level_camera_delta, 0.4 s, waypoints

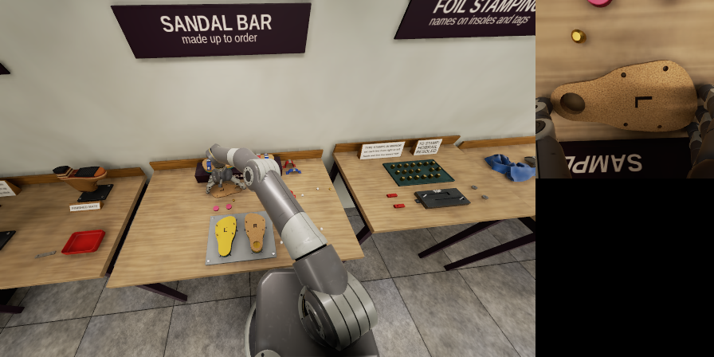R -255 870 669, -1 100 1, -100 -1 -2, 152, tips 0 -110 165, 30 106 168, 0 109 167, -30 105 168. Base. Camera 1701, 0 76 65, 100 0 0

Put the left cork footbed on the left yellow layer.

R504463480500511500500t500508505i500496502m500490505r500495502 B500500500
